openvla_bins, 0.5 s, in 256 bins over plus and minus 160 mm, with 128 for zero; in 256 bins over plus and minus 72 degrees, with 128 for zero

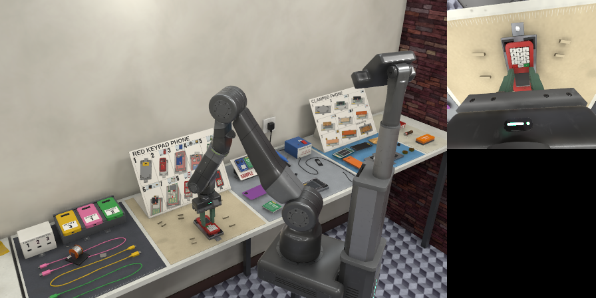R -65 298 1724, 3 88 47, -85 27 -45, 31. Base. Camera 1931, -3 -88 -47

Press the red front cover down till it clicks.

127 118 123 128 128 128 119 128 128 128
